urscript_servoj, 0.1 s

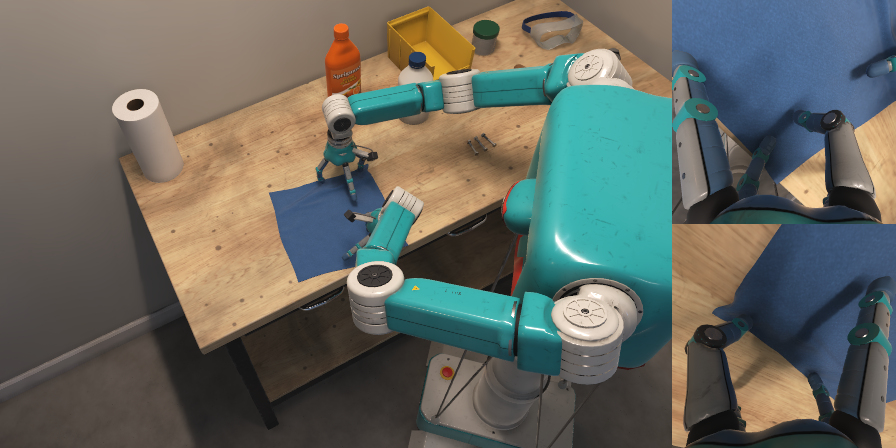R joints 53 27 -41 60 53 -90 -6, 561 -237 918, 1 0 -100, 81 59 1, 89, tips 0 -51 123, 95 0 110, 0 51 123, -95 0 109. L joints 78 13 -94 88 55 -59 -113, 425 -68 920, 31 -22 -92, 76 -53 38, 31, tips 0 22 123, 97 0 108, 0 -22 123, -97 0 108. Torso joints 571. Camera 240 684 2070, 20 -54 -82, -96 -29 -5
servoj([0.9256, 0.4750, -0.7222, 1.0540, 0.9194, -1.5772, -0.0968]) # right
rq_move(74) # right
set_thumb([0.000, -0.051, 0.123]) # right
set_index([0.095, 0.000, 0.110]) # right
set_middle([0.000, 0.051, 0.123]) # right
set_ring([-0.095, 0.000, 0.109]) # right
servoj([1.3592, 0.2256, -1.6347, 1.5280, 0.9585, -1.0339, -1.9635]) # left
rq_move(192) # left
set_thumb([0.000, 0.022, 0.123]) # left
set_index([0.097, 0.000, 0.108]) # left
set_middle([0.000, -0.022, 0.123]) # left
set_ring([-0.097, 0.000, 0.108]) # left
set_torso([0.571])

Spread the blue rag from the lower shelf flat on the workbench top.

servoj([0.9253, 0.4685, -0.7244, 1.0348, 0.9156, -1.5630, -0.1064]) # right
set_index([0.096, 0.000, 0.109]) # right
set_middle([0.000, 0.052, 0.123]) # right
set_ring([-0.097, 0.000, 0.108]) # right
servoj([1.3551, 0.2236, -1.6378, 1.5249, 0.9551, -1.0307, -1.9627]) # left
rq_move(176) # left
set_thumb([0.000, 0.023, 0.124]) # left
set_middle([0.000, -0.030, 0.126]) # left
